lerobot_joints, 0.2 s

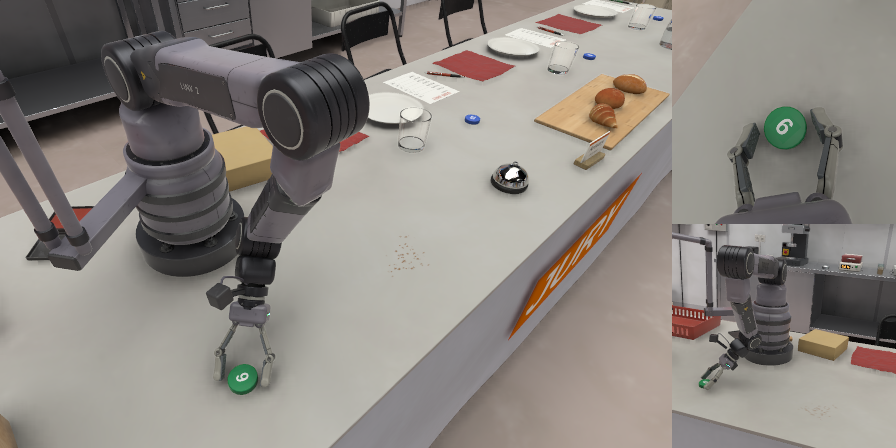R joints 33 74 138 -142 69 27, 198 -269 16, 4 -72 -69, -100 -6 1, 56. Camera 380 -555 590, -13 74 -66, 98 18 1
{"j1.pos": 33.4, "j2.pos": 74.5, "j3.pos": 138.0, "j4.pos": -141.6, "j5.pos": 69.1, "j6.pos": 26.9, "grip.pos": 61}

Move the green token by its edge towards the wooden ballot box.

{"j1.pos": 33.4, "j2.pos": 72.7, "j3.pos": 139.2, "j4.pos": -141.5, "j5.pos": 68.7, "j6.pos": 26.6, "grip.pos": 100}
